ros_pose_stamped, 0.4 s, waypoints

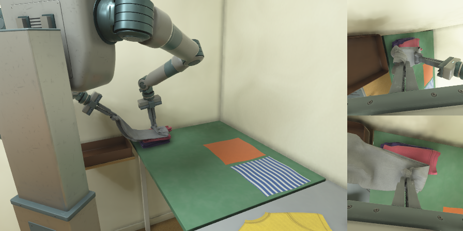R 613 -6 914, 17 -2 -98, 69 -72 14, 4. L 503 190 983, 53 -56 -64, 44 -46 77, 4. Base. Camera -560 -599 1414, 88 35 -33, 36 -93 -3
right_pose: {position: {x: 0.6132, y: -0.0058, z: 0.9137}, orientation: {x: 0.923, y: 0.375, z: 0.077, w: 0.043}}
right_gripper: {position: 0.0040}
left_pose: {position: {x: 0.5027, y: 0.1901, z: 0.9831}, orientation: {x: 0.839, y: 0.338, z: 0.157, w: 0.395}}
left_gripper: {position: 0.0041}
base: {forward: 0.0000, left: 0.0000, turn_left: 0.000}

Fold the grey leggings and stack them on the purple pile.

right_pose: {position: {x: 0.6053, y: 0.0022, z: 0.8924}, orientation: {x: 0.921, y: 0.375, z: 0.084, w: 0.064}}
right_gripper: {position: 0.0000}
left_pose: {position: {x: 0.5026, y: 0.1905, z: 0.9832}, orientation: {x: 0.839, y: 0.339, z: 0.157, w: 0.396}}
left_gripper: {position: 0.0000}
base: {forward: -0.0001, left: 0.0000, turn_left: 0.000}
